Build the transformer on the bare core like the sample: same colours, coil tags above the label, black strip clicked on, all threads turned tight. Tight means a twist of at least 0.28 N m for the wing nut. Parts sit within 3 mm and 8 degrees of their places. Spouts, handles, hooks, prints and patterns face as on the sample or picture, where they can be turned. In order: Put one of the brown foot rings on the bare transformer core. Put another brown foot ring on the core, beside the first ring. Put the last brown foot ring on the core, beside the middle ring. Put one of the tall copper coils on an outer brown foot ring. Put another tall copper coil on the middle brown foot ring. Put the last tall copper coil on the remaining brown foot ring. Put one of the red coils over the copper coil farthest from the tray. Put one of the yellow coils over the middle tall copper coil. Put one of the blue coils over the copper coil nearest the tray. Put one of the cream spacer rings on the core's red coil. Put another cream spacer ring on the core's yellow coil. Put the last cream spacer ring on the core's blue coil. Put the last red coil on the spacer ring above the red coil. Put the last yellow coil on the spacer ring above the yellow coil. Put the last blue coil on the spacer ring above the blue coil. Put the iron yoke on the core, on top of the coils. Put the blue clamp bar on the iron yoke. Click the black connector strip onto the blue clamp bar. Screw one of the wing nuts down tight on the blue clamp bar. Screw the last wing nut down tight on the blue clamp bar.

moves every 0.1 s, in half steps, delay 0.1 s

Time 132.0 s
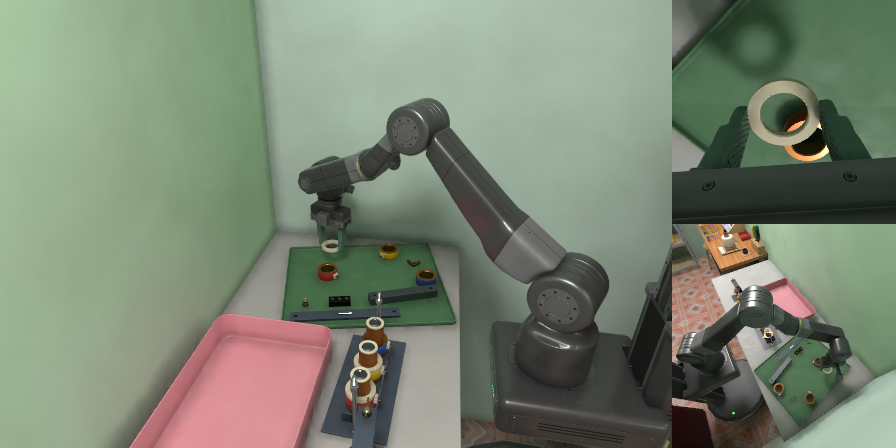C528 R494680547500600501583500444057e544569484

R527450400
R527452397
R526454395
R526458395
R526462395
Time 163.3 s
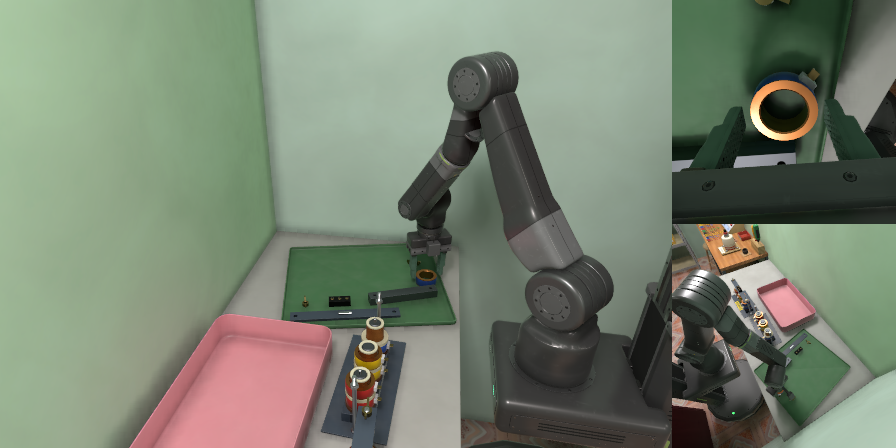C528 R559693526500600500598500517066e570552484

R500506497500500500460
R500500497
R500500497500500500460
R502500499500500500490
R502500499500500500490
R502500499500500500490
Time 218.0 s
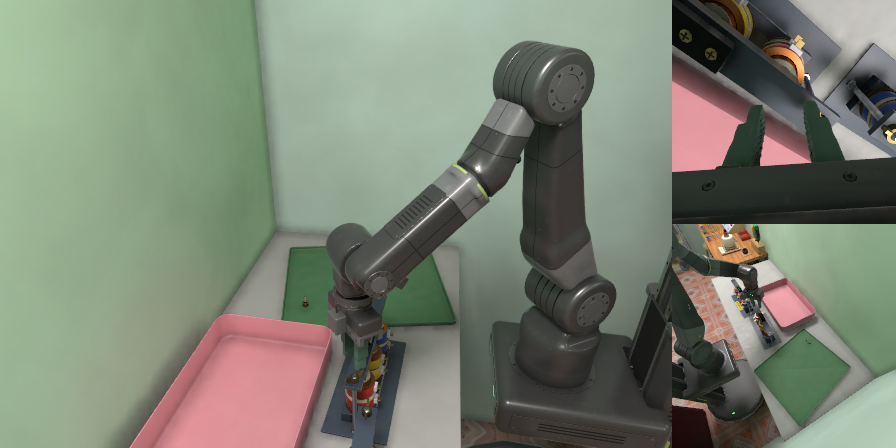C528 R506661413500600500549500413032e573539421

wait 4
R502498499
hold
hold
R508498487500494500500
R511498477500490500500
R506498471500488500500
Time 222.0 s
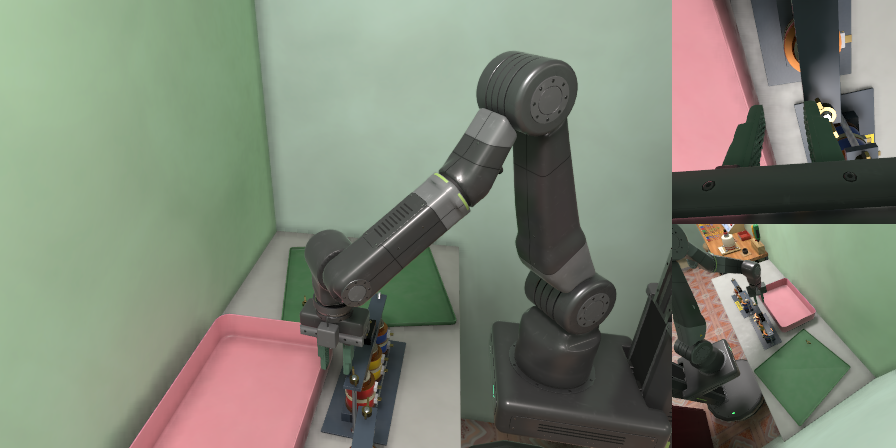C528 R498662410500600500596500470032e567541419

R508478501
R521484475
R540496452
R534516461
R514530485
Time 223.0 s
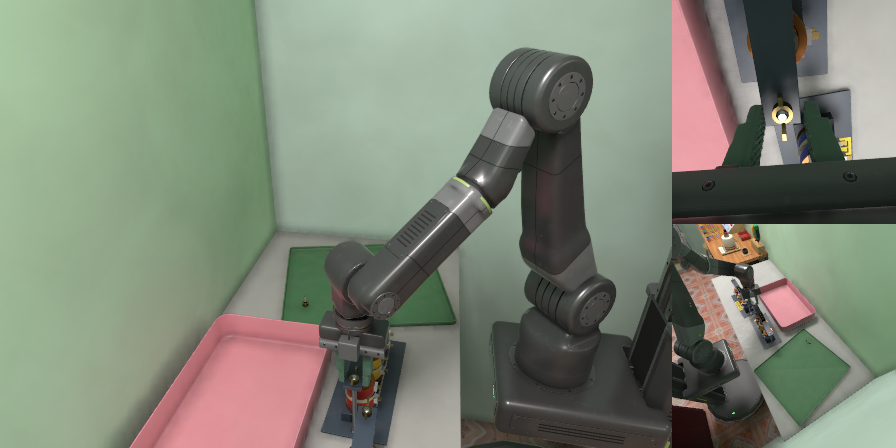C528 R505664404500600500596500472032e570540416

hold
hold
hold
hold
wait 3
R503500500500540500500
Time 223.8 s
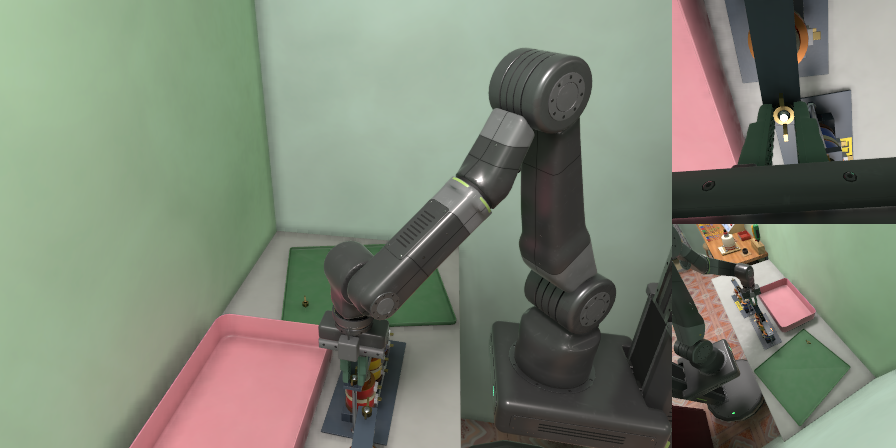C528 R505664404500600500596500472016e570540416

R503500500500580500500
R503500500500596500500
R503500500500598500500
R503500500500600500500
R503498500500600500500
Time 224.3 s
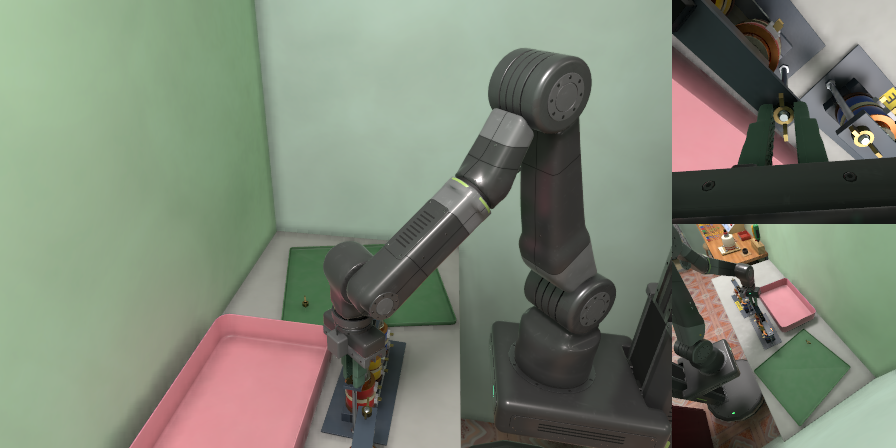C528 R505664404500600500546500411016e570541416

R504498499500598500500
R502498499498598501500
R502500499498598501500
R502500499498600501500
R502500499500602500500
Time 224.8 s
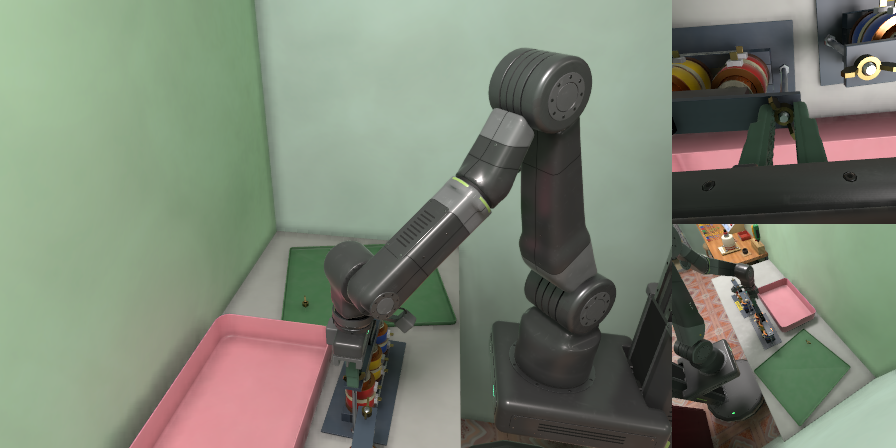C528 R505664404500600500460500408016e570540416

R502498499500594500500
R502498499498562501500
hold
hold
hold
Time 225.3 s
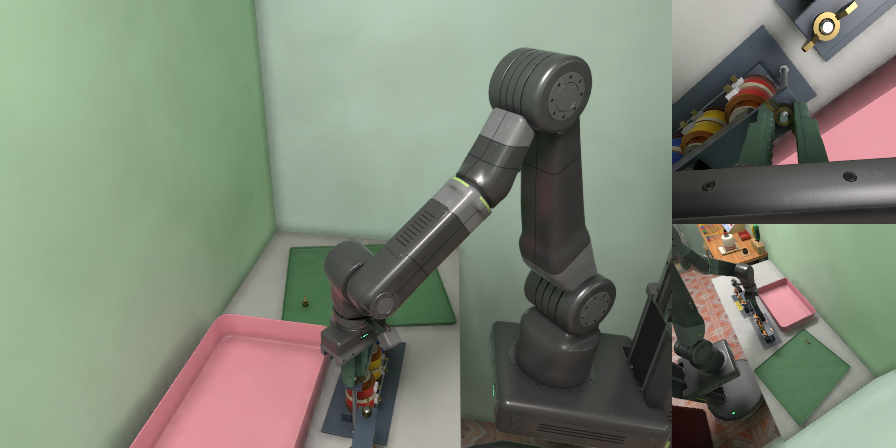C528 R505664404500600500426500433016e570540417

R502498499500506500510
R502498499500506500506
hold
hold
hold
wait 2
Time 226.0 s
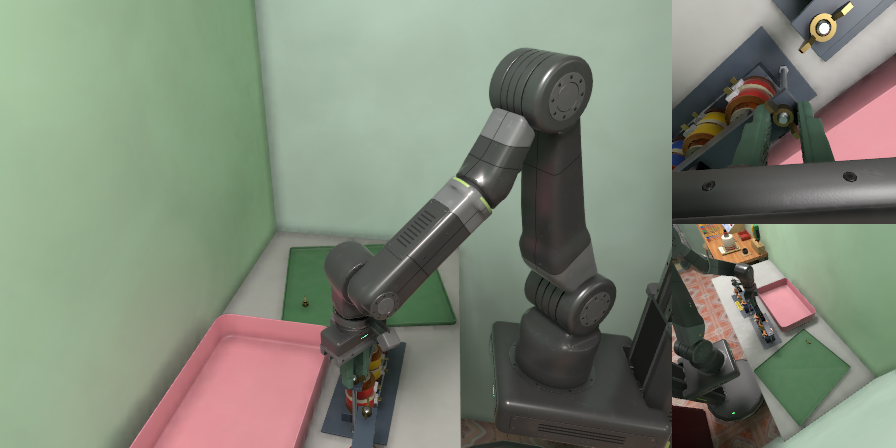C528 R505664404500600500424500435022e570540416

hold
hold
hold
R501500502
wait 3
R502472503
R500448510500494500500
R491444536500474500500
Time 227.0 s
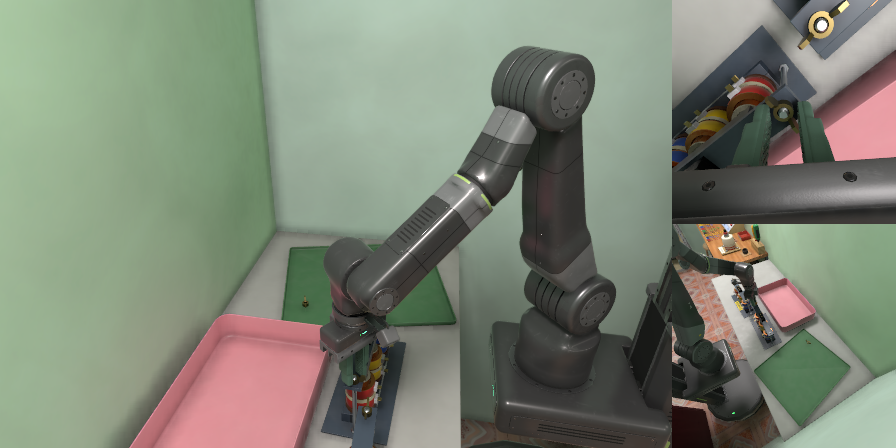C528 R505660404500600500424500435022e571540417

R482462564500454500500
R478480582500442500500
R477496585500438500509
R477506585500438500500
R476510583500438500500
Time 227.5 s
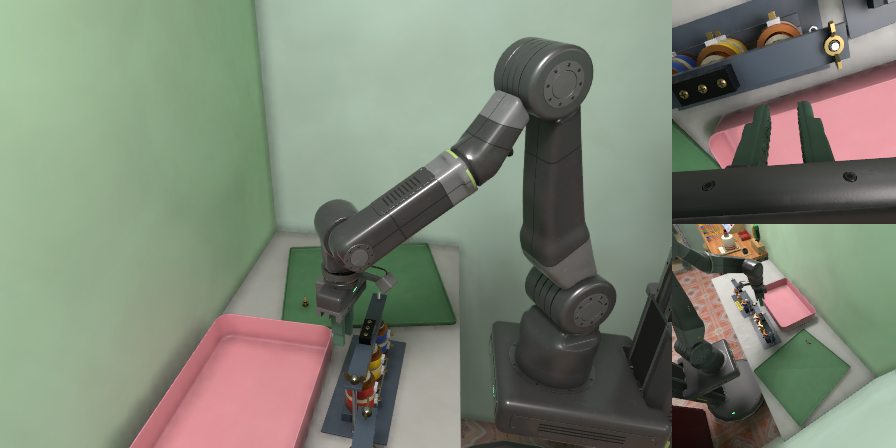C528 R499654425500600499466499406022e572539426

R476514583502438499500
R477516585503438500500
R475518586501436502500
R477520585500436500500
R476524583500438500500
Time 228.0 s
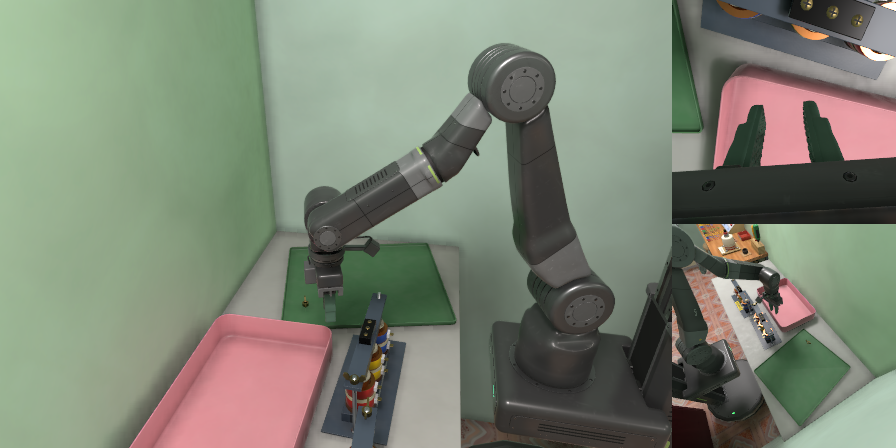C528 R492659447501600499523499403031e562542433

R476524583501438502500
R476524583501438502500
R478528582501438502500
R476530583501436502500
R476530583503436500500
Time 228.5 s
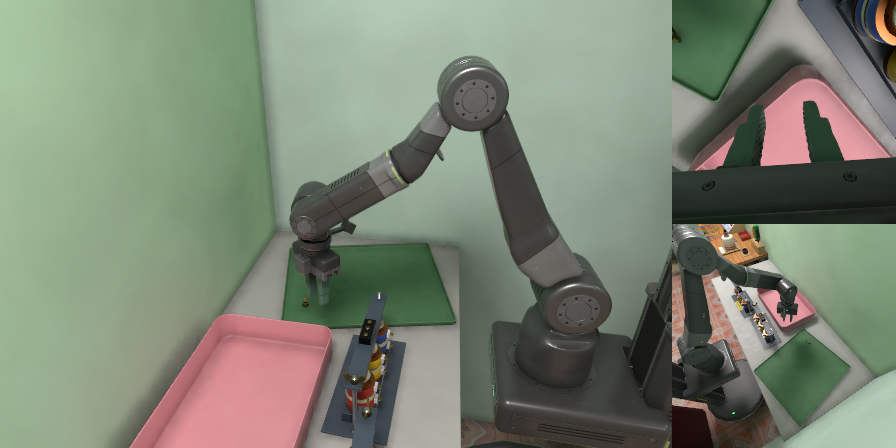C528 R485667470500600500572500431031e551548443

R479532584502438499500
R478536582500438500500
R476542583501438502500
R478546582501438502500
R480552578500440500500
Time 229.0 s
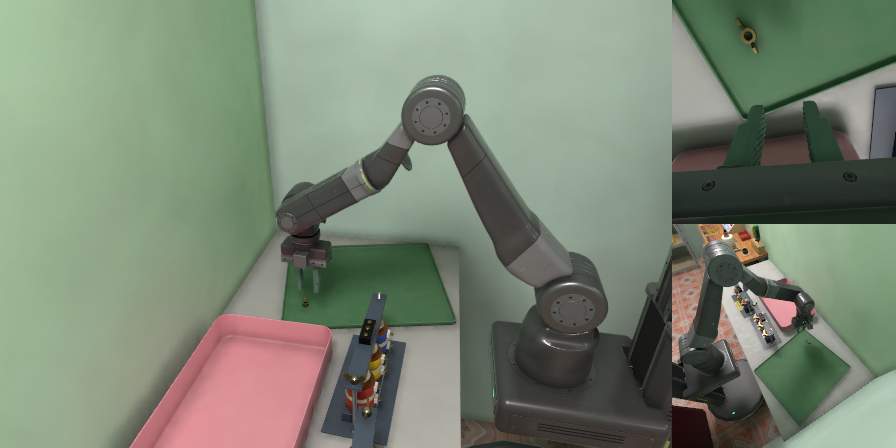C528 R479677492500600500598500481031e540559456

R481558570500446500500
R486556546501464502500
R493546525501482502500
R499524508501492502500
hold
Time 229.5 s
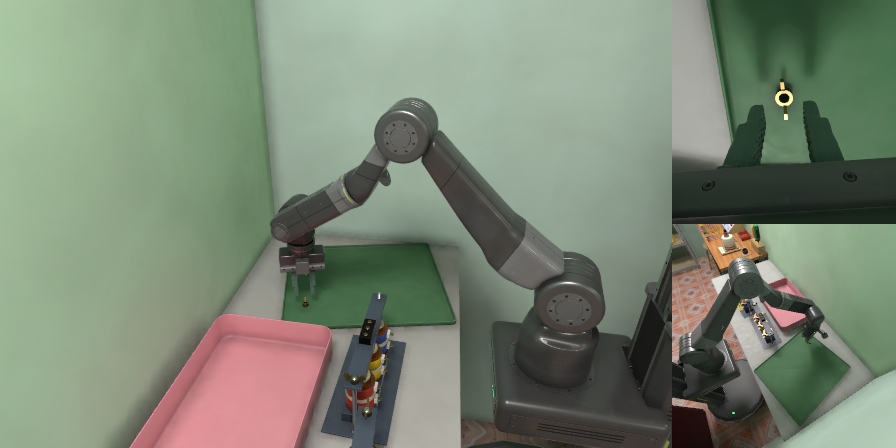C528 R476690504500600500599500511031e532569464

hold
hold
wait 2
R500498497
hold
R500498497
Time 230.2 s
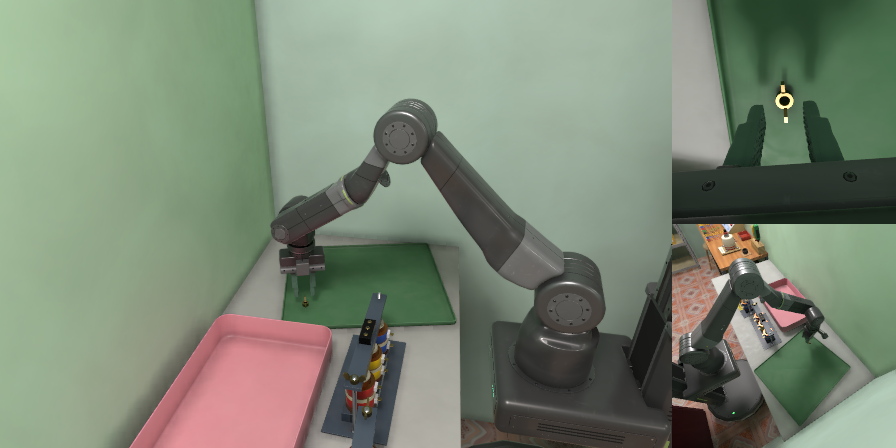C528 R476690503500600500599500511031e532569464

hold
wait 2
R503516498
R503532498
R502534499
R502526499500500500469
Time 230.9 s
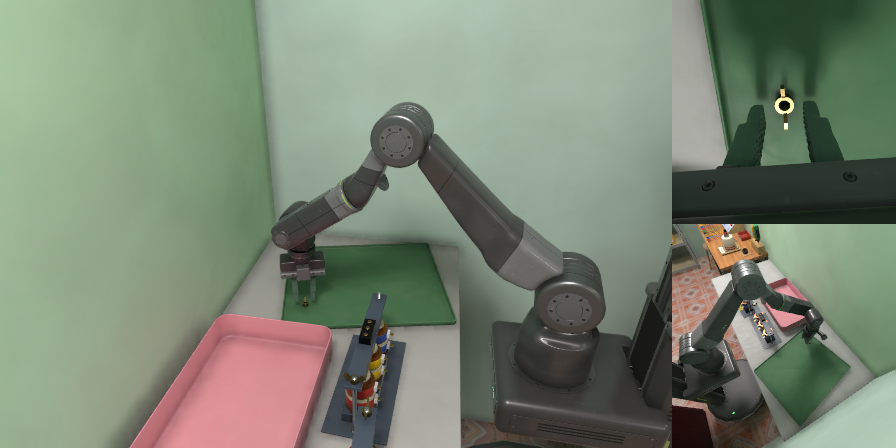C528 R476695503500600500599500511031e530572464

R503516500
R503508500
R502502499
hold
hold
